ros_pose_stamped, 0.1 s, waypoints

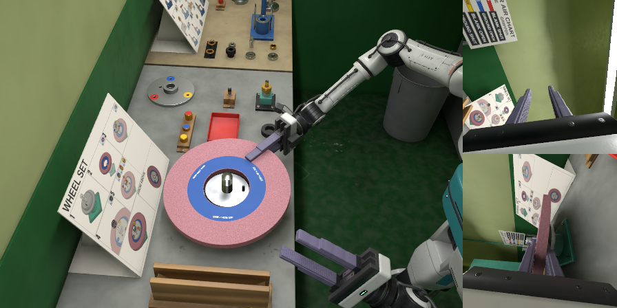R 615 -269 112, 74 66 -13, -7 -11 -99, 21. L 550 183 361, 87 -23 43, -45 -4 89, 45. Base. Camera 662 674 1102, 1 -70 -71, -100 -2 1
right_pose: {position: {x: 0.6154, y: -0.2694, z: 0.1123}, orientation: {x: -0.690, y: 0.296, z: -0.279, w: 0.599}}
right_gripper: {position: 0.0210}
left_pose: {position: {x: 0.5500, y: 0.1831, z: 0.3611}, orientation: {x: 0.449, y: 0.292, z: 0.566, w: 0.626}}
left_gripper: {position: 0.0451}
base: {forward: 0.0000, left: 0.0000, turn_left: 0.000}

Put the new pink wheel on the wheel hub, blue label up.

right_pose: {position: {x: 0.6128, y: -0.2746, z: 0.1099}, orientation: {x: -0.686, y: 0.296, z: -0.282, w: 0.602}}
right_gripper: {position: 0.0002}
left_pose: {position: {x: 0.5485, y: 0.1827, z: 0.3620}, orientation: {x: 0.454, y: 0.293, z: 0.564, w: 0.625}}
base: {forward: -0.0001, left: -0.0001, turn_left: 0.000}
